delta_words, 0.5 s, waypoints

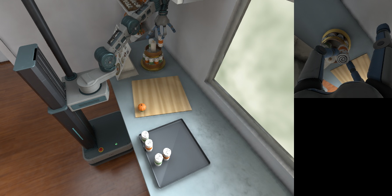R 102 595 1119, 0 100 0, 38 0 -93, 39, tips 0 -30 157, 118 0 143, 0 28 157, -118 0 143. Base. Camera 1683, -1 78 63, 100 2 0

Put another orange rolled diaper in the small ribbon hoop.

R left 28 down 4 away 24 close 15t500502499i500500499m500498499 B500500500
